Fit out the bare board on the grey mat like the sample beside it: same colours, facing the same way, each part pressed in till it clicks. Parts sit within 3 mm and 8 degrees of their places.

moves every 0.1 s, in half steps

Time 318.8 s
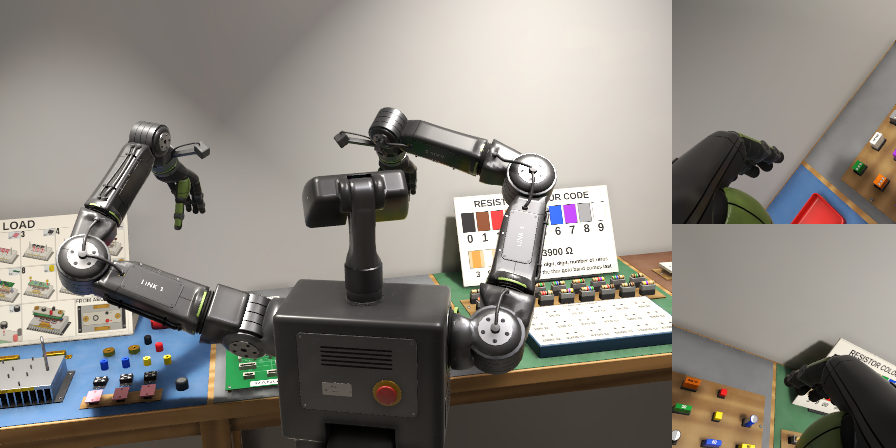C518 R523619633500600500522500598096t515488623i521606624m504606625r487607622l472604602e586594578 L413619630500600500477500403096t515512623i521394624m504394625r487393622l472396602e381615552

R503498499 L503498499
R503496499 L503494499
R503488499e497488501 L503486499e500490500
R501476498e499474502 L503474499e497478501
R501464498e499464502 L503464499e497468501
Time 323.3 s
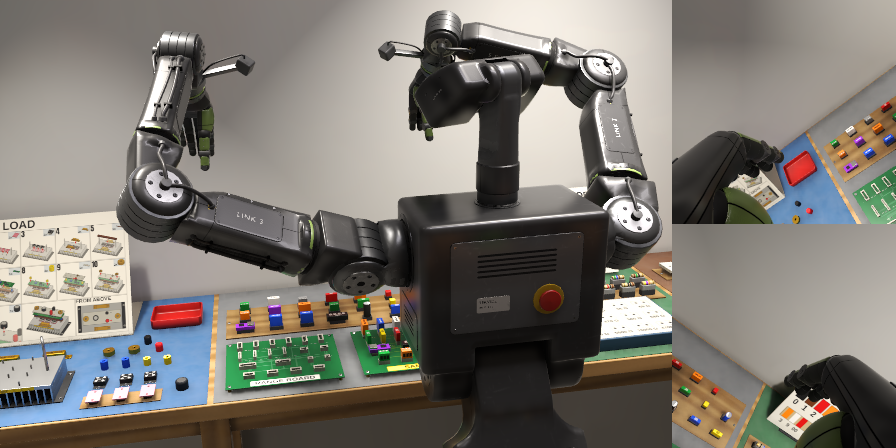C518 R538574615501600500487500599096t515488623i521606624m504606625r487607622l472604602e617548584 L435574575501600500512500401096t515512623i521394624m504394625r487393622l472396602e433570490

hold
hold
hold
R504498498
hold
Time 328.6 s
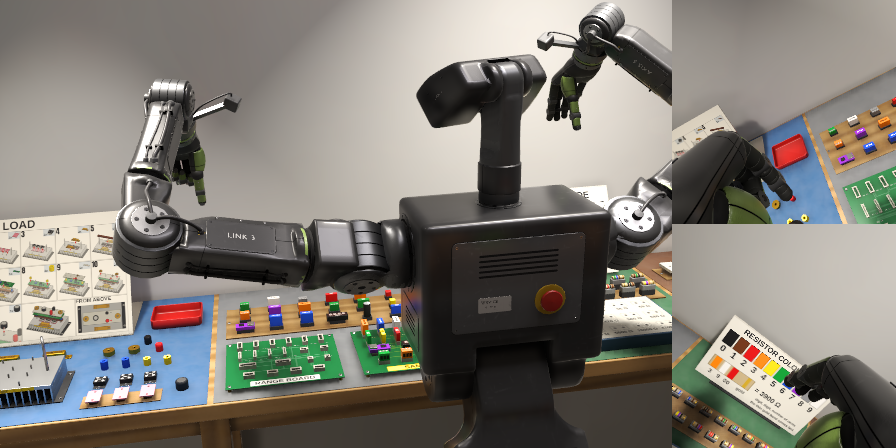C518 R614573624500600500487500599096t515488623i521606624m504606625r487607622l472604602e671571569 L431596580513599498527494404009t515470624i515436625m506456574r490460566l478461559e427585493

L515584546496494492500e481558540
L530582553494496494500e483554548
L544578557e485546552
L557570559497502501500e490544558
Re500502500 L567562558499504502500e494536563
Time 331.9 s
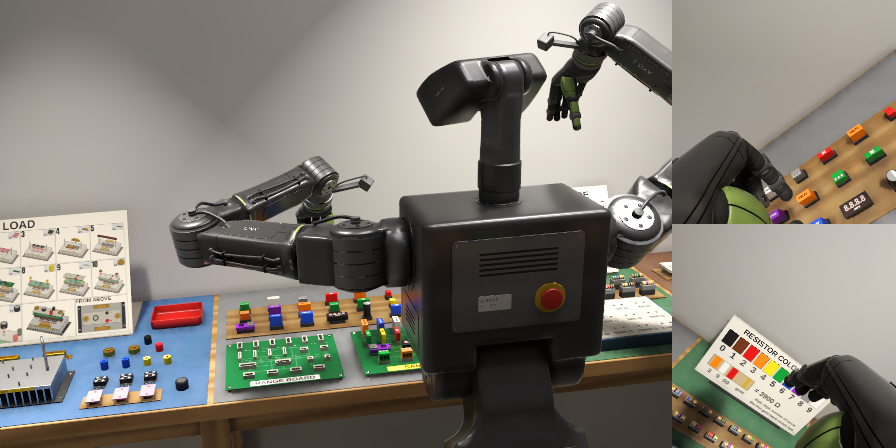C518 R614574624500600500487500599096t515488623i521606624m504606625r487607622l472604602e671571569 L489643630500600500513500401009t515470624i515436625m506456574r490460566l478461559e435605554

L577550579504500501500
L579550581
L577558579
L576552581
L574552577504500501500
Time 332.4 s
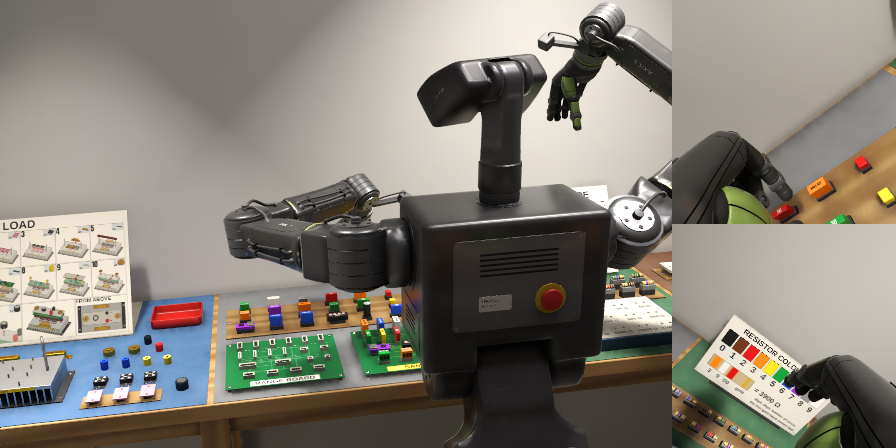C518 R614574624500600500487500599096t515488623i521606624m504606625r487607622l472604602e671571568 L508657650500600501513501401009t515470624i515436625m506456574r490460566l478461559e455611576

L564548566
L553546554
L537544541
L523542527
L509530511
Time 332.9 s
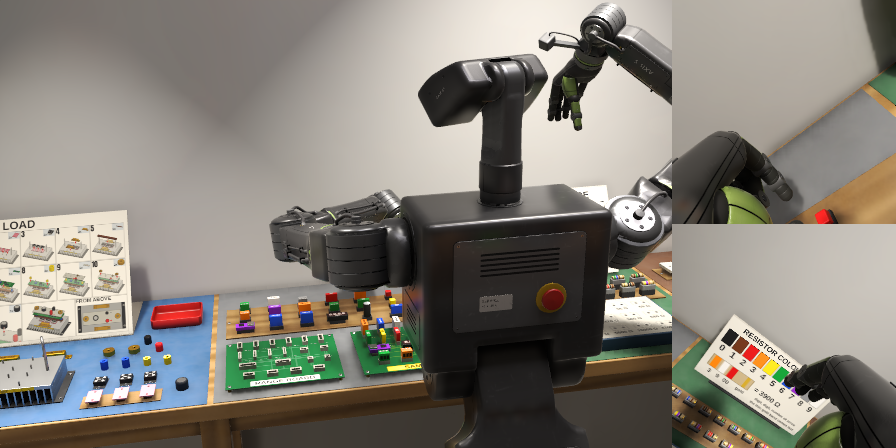C518 R615574624500600500487500599096t515488623i521606624m504606625r487607622l472604602e671570568 L524670666499600503512503401009t515470624i515436625m506456574r490460566l478461559e474618584

L502520501
L498508499502500501500
hold
hold
L499518497
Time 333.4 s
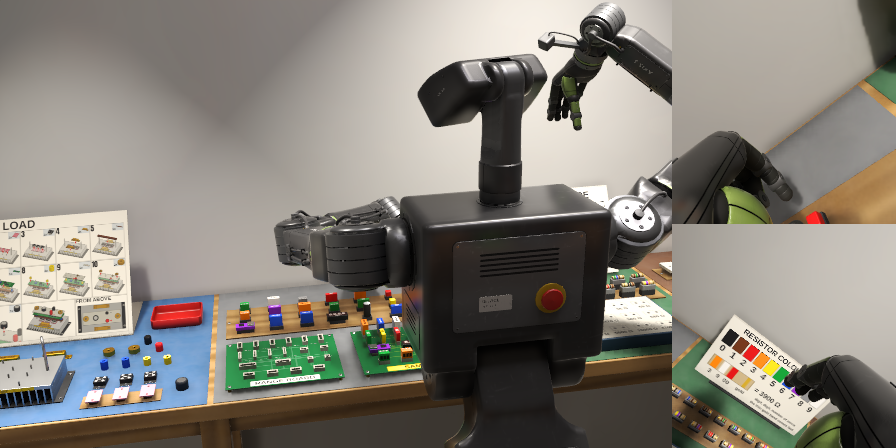C518 R614574624500600500487500599096t515488623i521606624m504606625r487607622l472604602e671570568 L525674667499600503512503401009t515470624i515436625m506456574r490460566l478461559e475620585

L502536494503502499500
L500534493e503512499
L498520496
L498516499
L499520497
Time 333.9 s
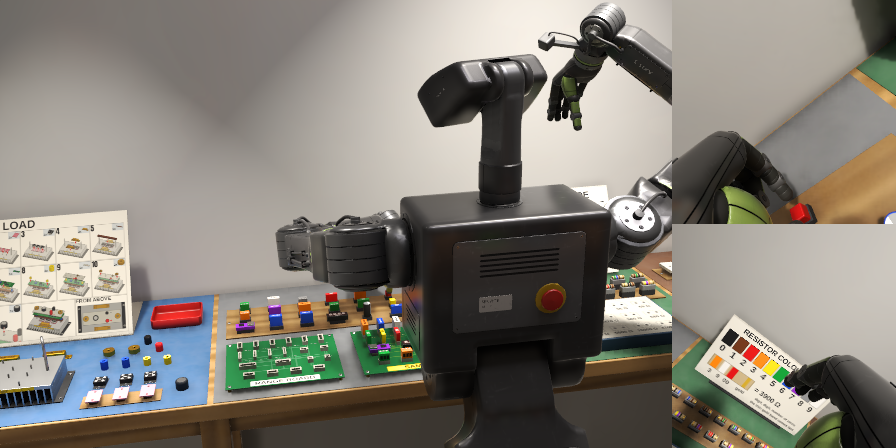C518 R614574624500600500487500599096t515488623i521606624m504606625r487607622l472604602e671571568 L525682667499600504512504401009t515470624i515436625m506456574r490460566l478461559e475623584

L499518497
L498510499
L497502498
L498500496
hold
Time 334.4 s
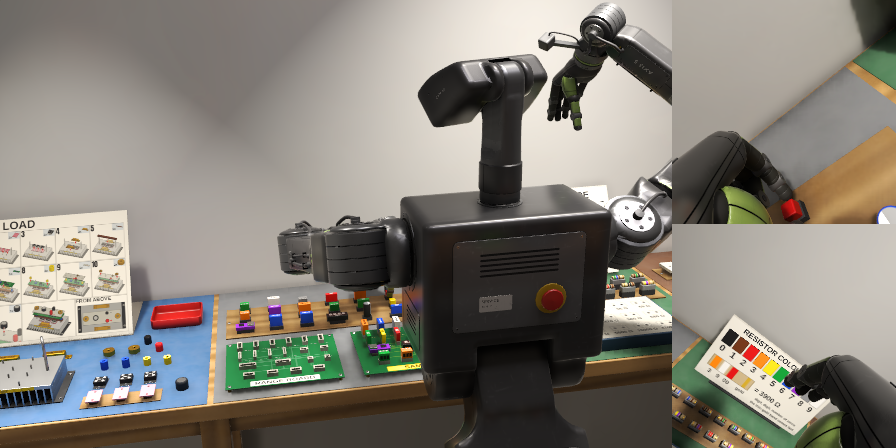C518 R615574624500600500487500599096t515488623i521606624m504606625r487607622l472604602e671571568 L525685667499600504511504401009t515470624i515436625m506456574r490460566l478461559e476625584

hold
Lt500495500i500504500
hold
Lt500495500i500505500
Lt500495500i500505500
Lt501496499i501504499
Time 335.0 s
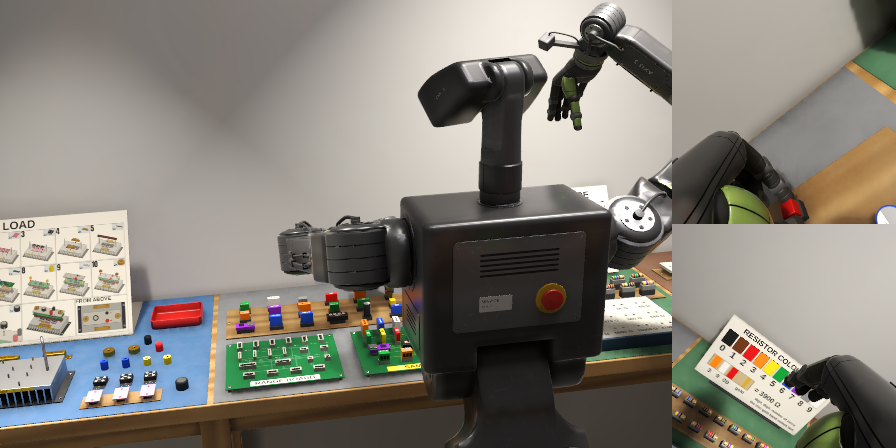C518 R615574624500600500487500599096t515488623i521606624m504606625r487607622l472604602e671571568 L525685667499600504511504401003t515466625i515440626m506456574r490460566l478461559e476625584

Lt501490496i502510496m500500497r500499498l501500498
Lt502484494i503515494r500500497
Lt502483494i503516494m500500497r500500497l501500497
L498496499m500500497r500500497
L498486499i502516494m500500497r500500497l501500498
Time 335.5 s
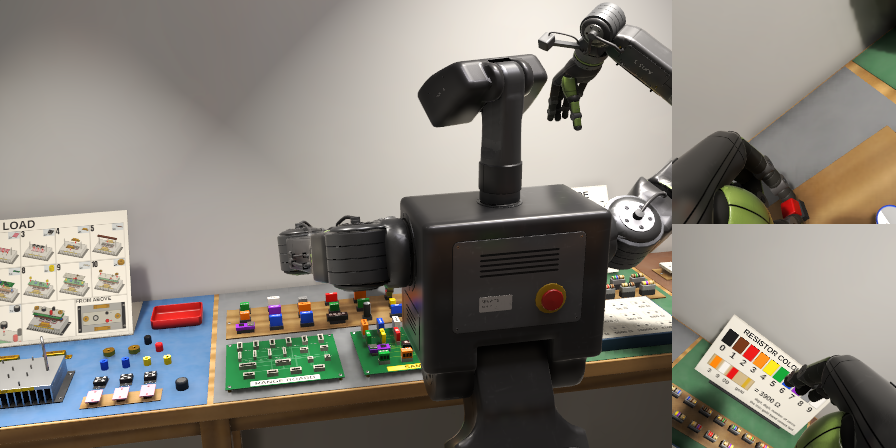C518 R614574624500600500487500599096t515488623i521606624m504606625r487607622l472604602e671571568 L525685667499600504511504401001t515465624i517441625m506456571r490460562l479461556e476625584

L499474497m500500497r500500497l500500498
L497458493500504500500m500500497r500500497l500500498
L493446488500512500500
L481452471500532500500m500500497r500499497l500499498
L468466450500554500500e419478466
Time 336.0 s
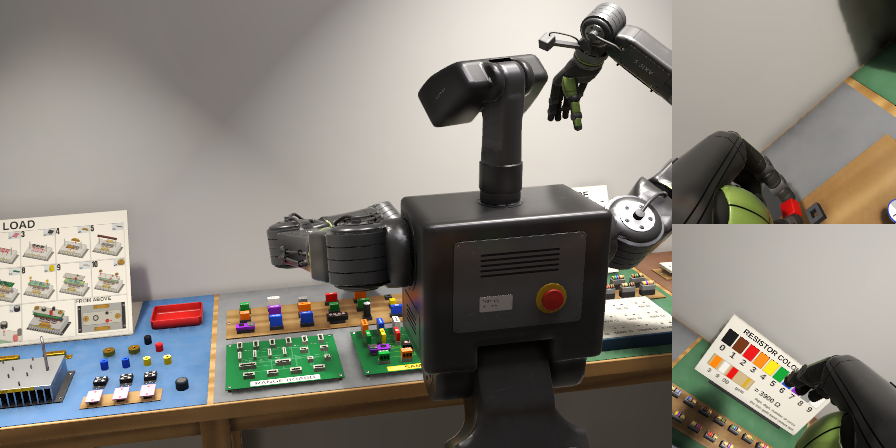C518 R615574624500600500487500599096t515488623i521606624m504606625r487607622l472604602e671571568 L524675664499600504500504400001t515465624i517441625m506456566r490460559l479461553e469620582

L460482438500568500500m500500497l500499498e409480452
L457494431500576500500
L460498430498578499500t503484494m500499498r499499499l500499499
L464498435498574499500e448484459
L465498436500574500500
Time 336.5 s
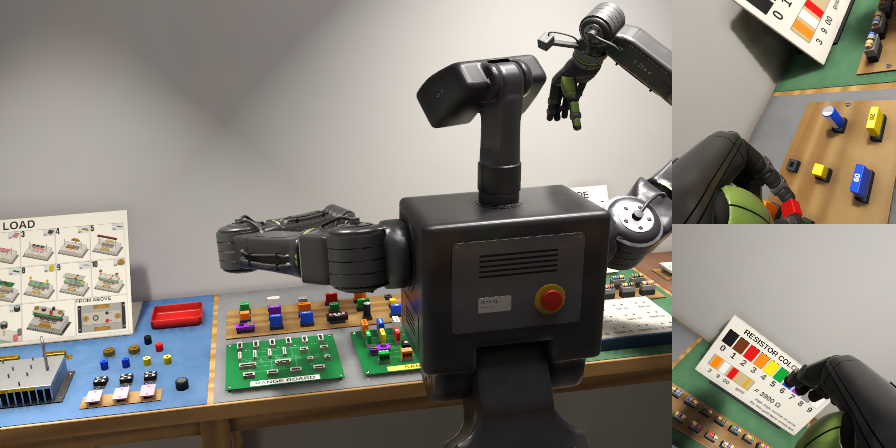C518 R614573624500600500487500599096t515488623i521606624m504606625r487607622l472604602e671571568 L513673647502600504437504422001t515465624i517441625m507455563r490458556l478459551e448615568

L464498435500574500500r500498499l500499500
R499498497 L461502431498576499500
L457500431498580499500
L456500428498582499500
L457498426498582499500
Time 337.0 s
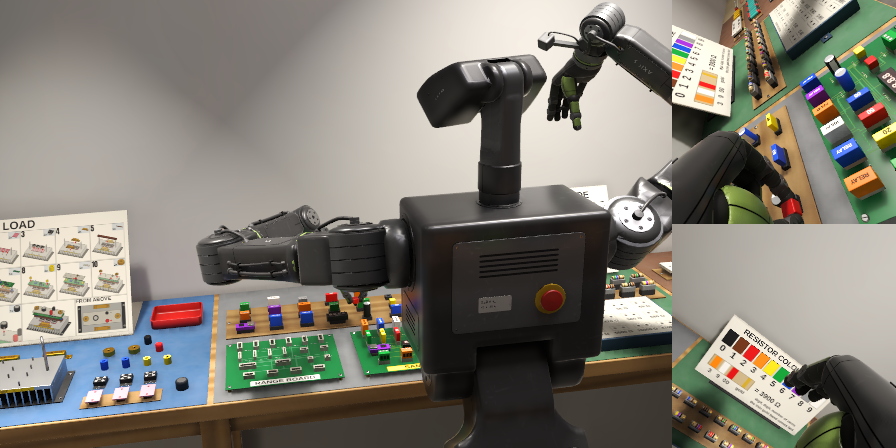C518 R614574624500600500487500599096t515488623i521606624m504606625r487607622l472604602e671571568 L503673631503600503403504476001t515465624i517441625m507455563r490457556l478458551e441619560

L459498428499582502500e500500500
L459500428499582502500e501490506
L458500429497582501500
L456500428497582501500
L458498429499582502500e499490502
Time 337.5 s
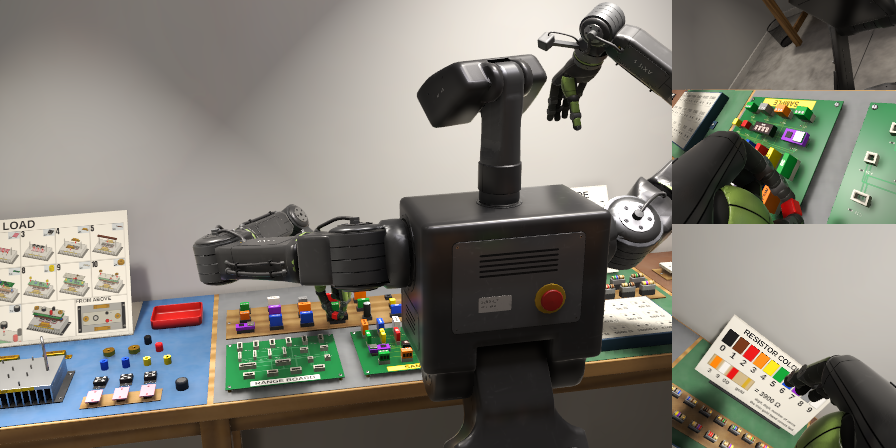C518 R614574624500600500487500599096t515488623i521606624m504606625r487607622l472604602e671571568 L492673612504600500413503550001t515465624i517441625m507455563r490457556l478458551e440618559

L459500428499580502500e496484499
L461500431496576502500
L463502440496568502500
L469506449499558502500
L477512459499546502500e495488497
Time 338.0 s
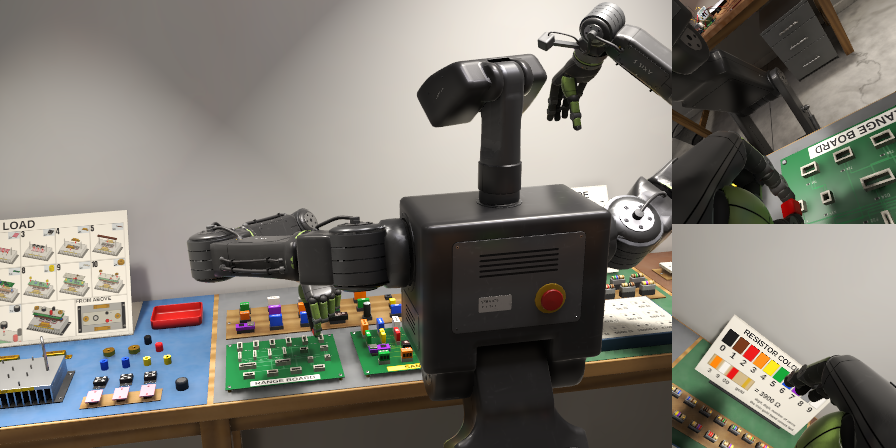C518 R614574624500600500487500599096t515488623i521606624m504606625r487607622l472604602e671571568 L480674593502600498470503595001t515465624i517441625m507455563r490457556l478458551e438615556

L484514470499534502500e497484501
L488516482499520502500e498494499
L495514489
L499506494500502500500
hold
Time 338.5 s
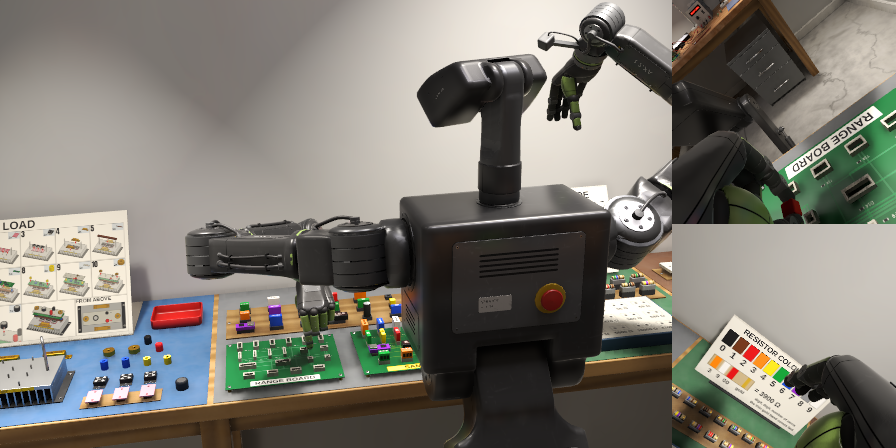C518 R614574624500600500487500599096t515488623i521606624m504606625r487607622l472604602e671571568 L478677588501600497487503599001t515465624i517441625m507455563r490457556l478458551e437614556

hold
L498506499498500499500
L498514499
L499516497
L501514498
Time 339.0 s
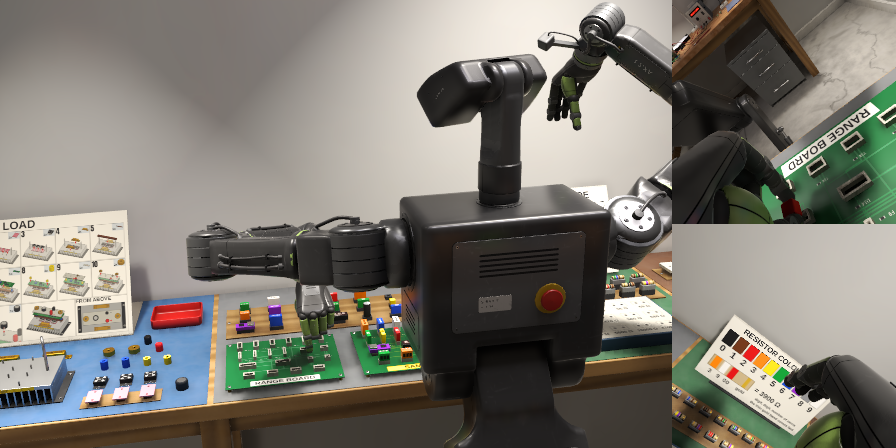C518 R614574624500600500487500599096t515488623i521606624m504606625r487607622l472604602e671571568 L477680588502600496487504599001t515465624i517441625m507455563r490457556l478458551e437615556

L501512498
L499512497
L499512497
L500510500
hold
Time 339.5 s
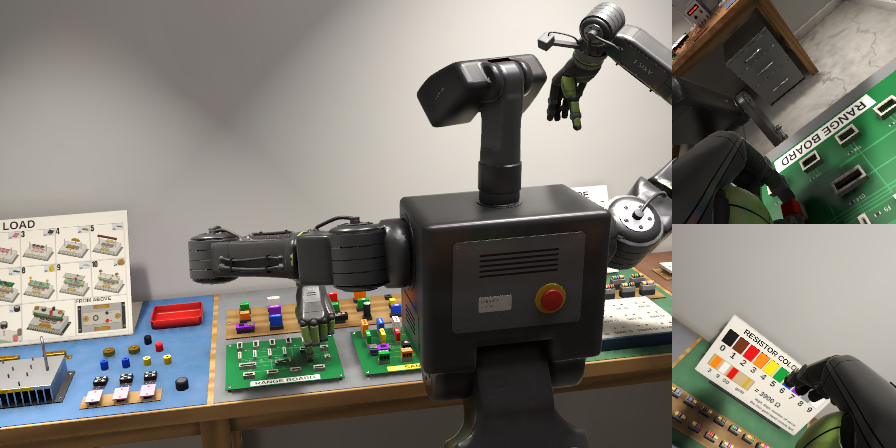C518 R614573624500600500487500599096t515488623i521606624m504606625r487607622l472604602e671571568 L478684588502600496487504599001t515465624i517441625m507455563r490457556l478458551e438616557

L499500497
L499500497
Lt504484495
Lt504481493i502519492
L499502497500496500500t504478492i503522491
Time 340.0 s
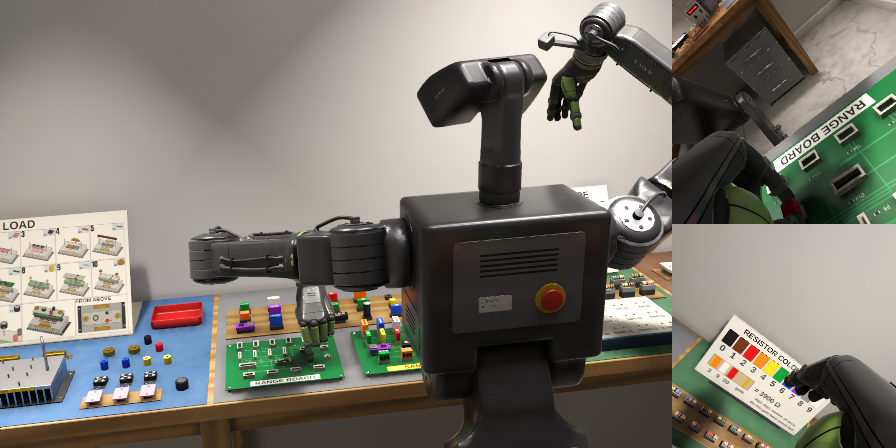C518 R614574624500600500487500599096t515488623i521606624m504606625r487607622l472604602e671571568 L478684588502600496487504599001t516465624i516441625m507455563r490457556l478458551e438616556

L499502497500490500500
L498504499t503477491i503522490
L495506497i498523489
L493508496
hold
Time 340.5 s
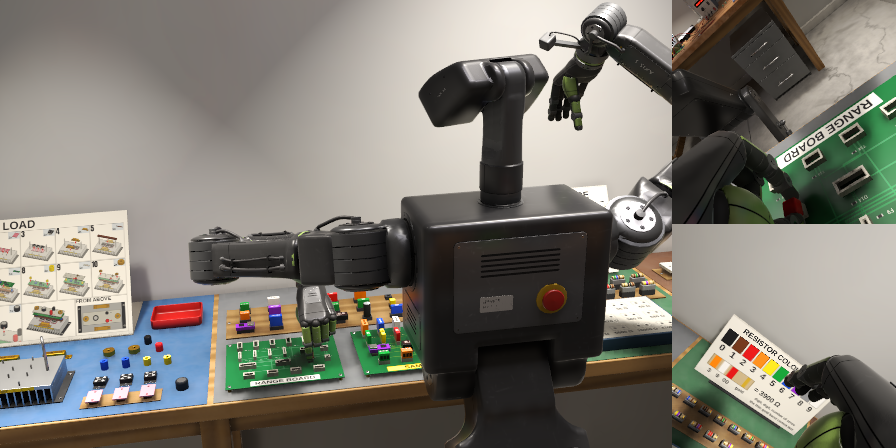C518 R615574624500600500487500599096t515488623i521606624m504606625r487607622l472604602e671571568 L478684589502600497483504598001t516464624i520442625m507455563r490457556l478458551e438617556

L495510497t505477491i500522490
L497510498
L497510498499500502500
L495510497
hold
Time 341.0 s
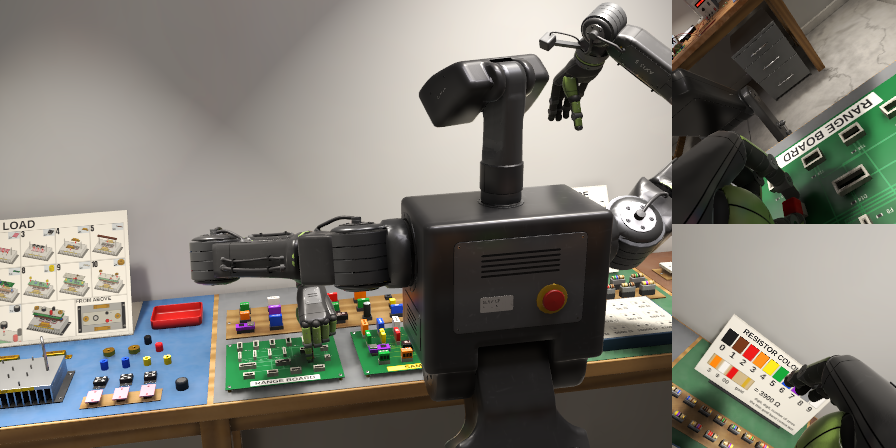C518 R615574624500600500487500599096t515488623i521606624m504606625r487607622l472604602e671571568 L478684589502600496483504598001t517464624i521442625m507455563r490457556l478458551e438617556

L493510496500500500500t505477491i499523489
hold
hold
L498504496t506483494i502517494
L499500497t503494498i502506498
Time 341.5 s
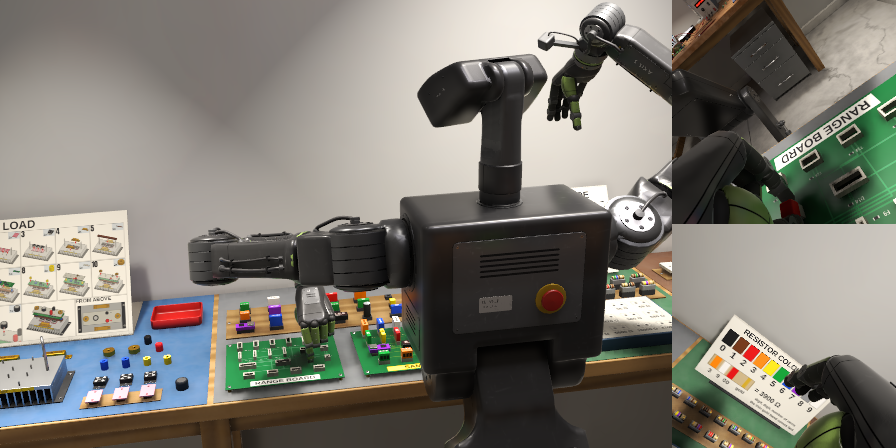C518 R614574624500600500487500599096t515488623i521606624m504606625r487607622l472604602e671571568 L477684588502600496483504598001t514465624i516442625m507455563r490457556l478458551e438617556

L499496497t501501500i501499500
L499494497t501503500i501497500
L499492497t501503500i500497500
L499486497
L502474501500496500500t500502500m500500501
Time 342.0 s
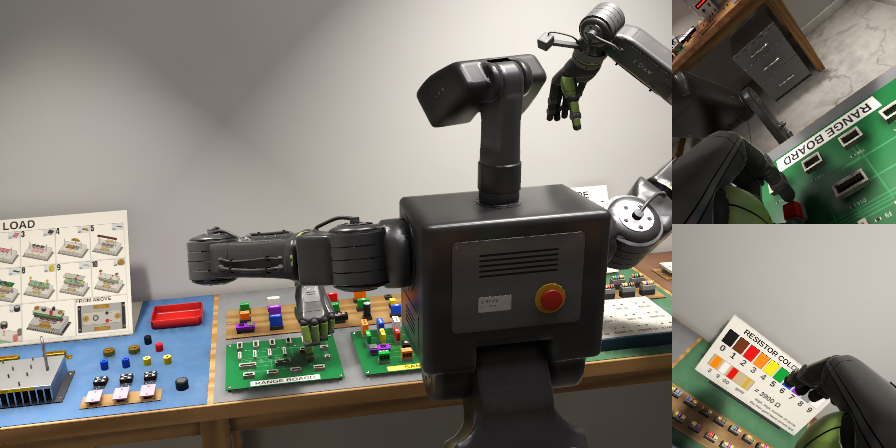C518 R614573624500600500487500599096t515488623i521606624m504606625r487607622l472604602e671571568 L477683588502600496483504598007t515468624i517438625m507455563r490457556l478458551e437616556

L506462506500490500500i499499500m500501505r500501502l500500503
L516462520500472500500m500501506r500502506l501502505e501486506
L527470535500450500500i498499500m500500506r500502504l501502506e505490511
L537482546500434500500m500499504r500502506l500501503e504494508
L541490554503426499500m500499503r500501505l500500502
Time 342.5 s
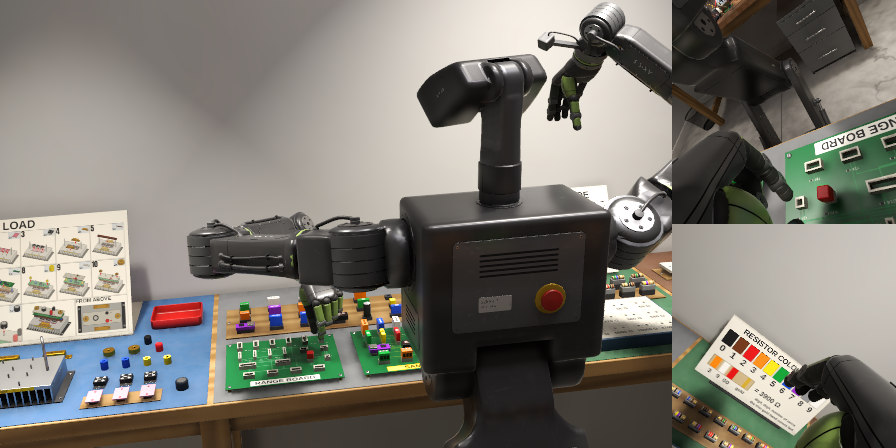C518 R614574624500600500487500599096t515488623i521606624m504606625r487607622l472604602e671571568 L483675596503600497450504586008t515470624i515437625m507455570r490459561l478460557e438614557

L542496556503422499500l500500502
L543498555500420500500m500500502r500500502
L545498556500420500500r500500501
L545500556503420499500l501501501e496498495
L544500557503420499500m500501501
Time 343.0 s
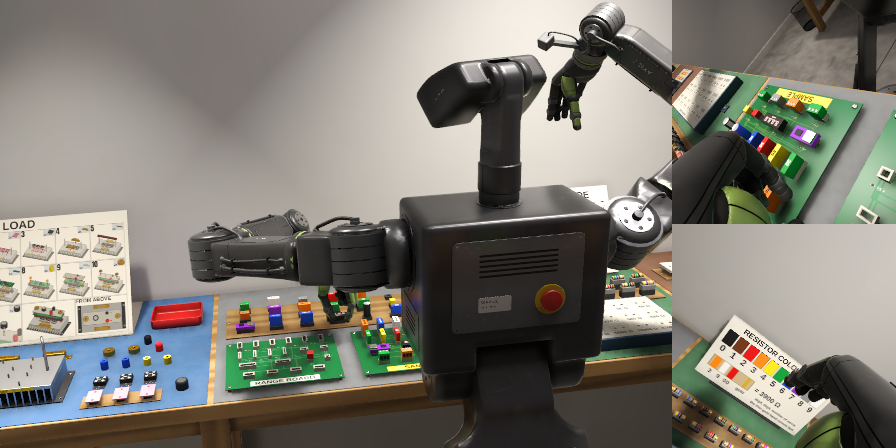C518 R614573624500600500487500599096t515488623i521606624m504606625r487607622l472604602e671571568 L495675612503600499404503529009t515470624i515437625m507455572r490460566l478460559e438615557

L544498557503420499500
L545500556503420499500m499501501
L543500555503420499500m499500501
L541498551503426499500m500500501e507482514
L539498547503432499500e516474527
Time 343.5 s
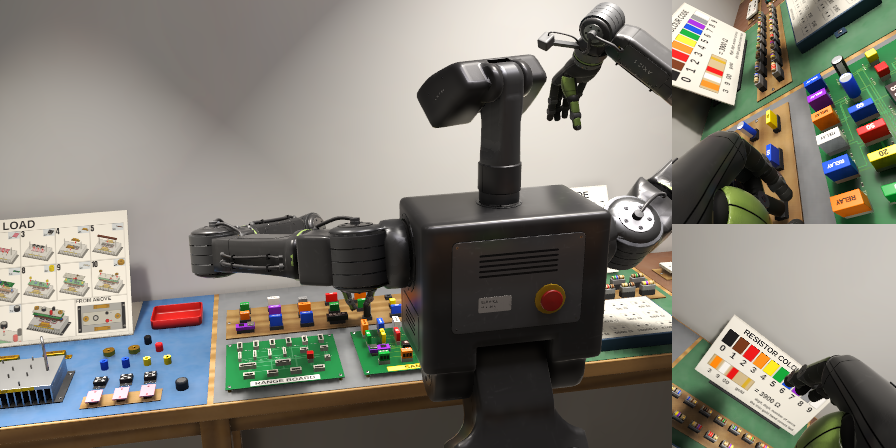C518 R614573624500600500487500599096t515488623i521606624m504606625r487607622l472604602e671571568 L505675626503600502407503462008t515470624i515437625m506456574r490460566l479461559e439613559

L537498546502434501500e521480530
L535498545502436501500e528508533
L535498545503436499500e534534532
L537500549503430499500e546540540
L538498551503426499500
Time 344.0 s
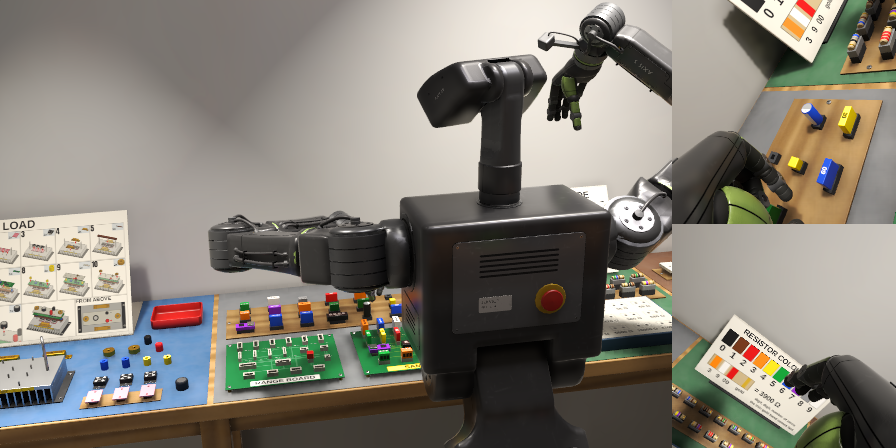C518 R614574624500600500487500599096t515488623i521606624m504606625r487607622l472604602e671571568 L516675639502600503446503416008t515470624i515437625m507456574r490460566l479461559e447616568

L536498550503430502500
L535500545503436502500
L529506536502448501500
L521512526502460501500
L513514516502472501500
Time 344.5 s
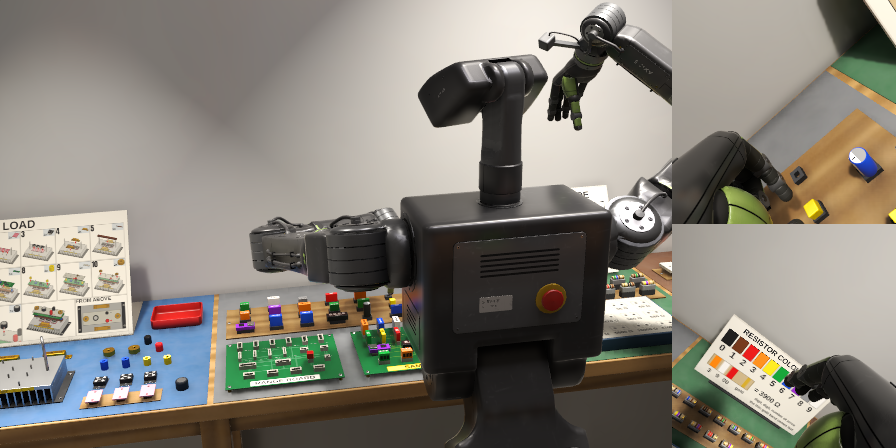C518 R615574624500600500487500599096t515488623i521606624m504606625r487607622l472604602e671571568 L526676653500600504504504400008t515470624i515437625m507456574r490460566l479461559e464621579

L506514509502484501500
L501510503
L499504497500498500500
hold
hold
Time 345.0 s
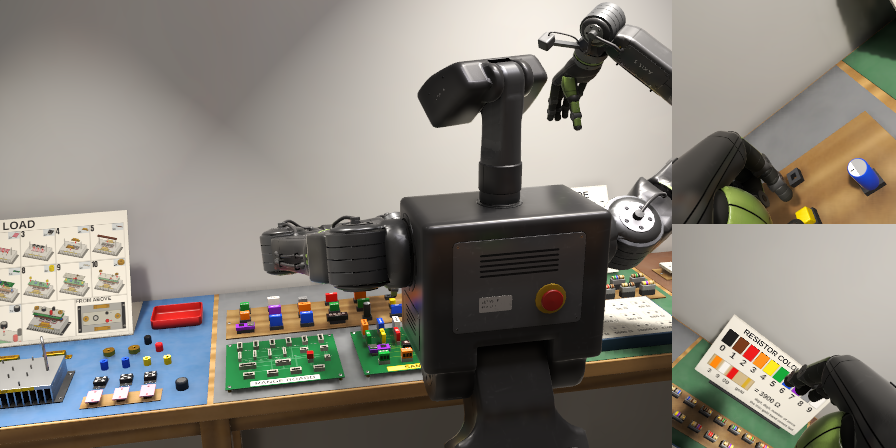C518 R614574624500600500487500599096t515488623i521606624m504606625r487607622l472604602e671571568 L527679654499600504512504401008t515470624i515437625m507456574r490460566l479461559e468623581

L499506497500502500500
L498516496
L498522496501502498500
L497522498
L497518498500500500500e504504501
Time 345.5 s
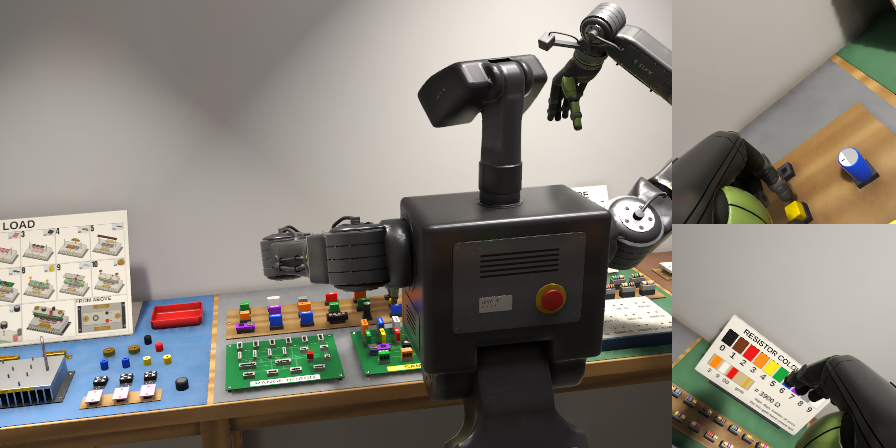C518 R614574624500600500487500599096t515488623i521606624m504606625r487607622l472604602e671571568 L527684654500600504511504401008t515470624i515437625m507456574r490460566l479461559e468626580

L499512497
hold
L499500497
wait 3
Lt500496500i501505500
hold
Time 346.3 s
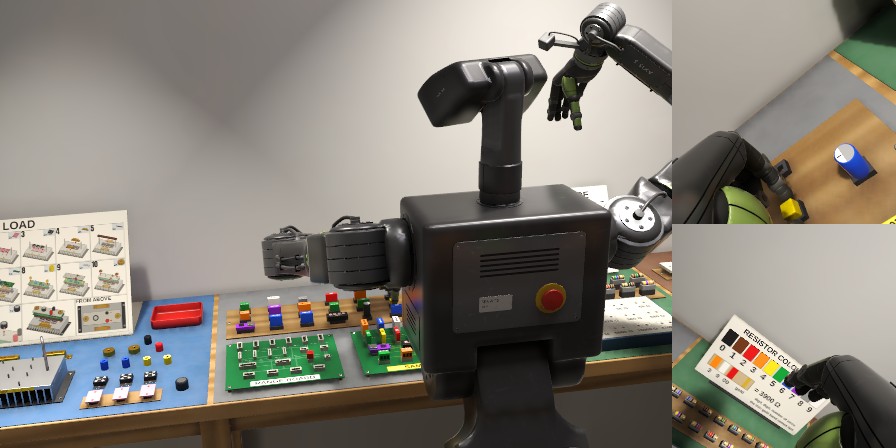C518 R615574624500600500487500599096t515488623i521606624m504606625r487607622l472604602e671571568 L527685654499600504511504401007t515469624i515438625m507456574r490460566l479461559e468626580

Lt500496500i501505500
Lt500501500i500501500
Lt500494498i500507498m500500499r500500499
Lt501488496i502513495m500500497r500500497l500500497
Lt502483494i503517493l501500497
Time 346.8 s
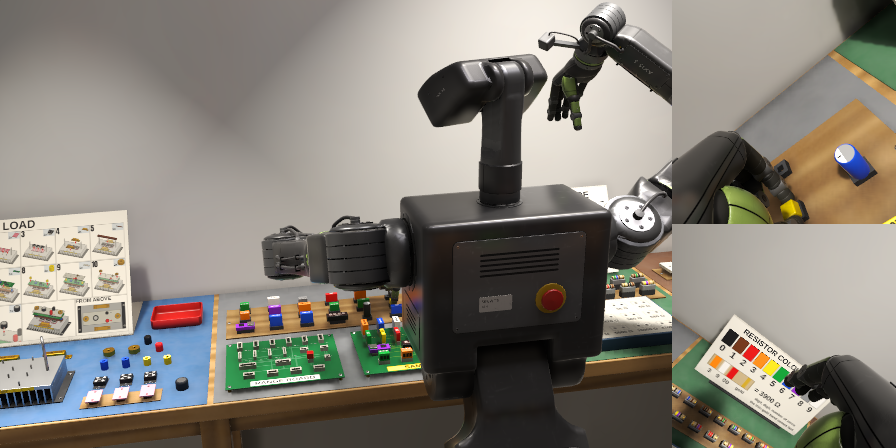C518 R615574624500600500487500599096t515488623i521606624m504606625r487607622l472604602e671571568 L527685654499600504511504401002t515466624i516442625m507456573r490460565l479461559e468626580

L499488497m500500497r500500497
L498474496m500500497r500500497l501499498
L496456495500504500500m500500497l500500498
L492448490500512500500i502515494m500500497r500500497l500500498
L483454475500532500500m500500497r500500497l500500498
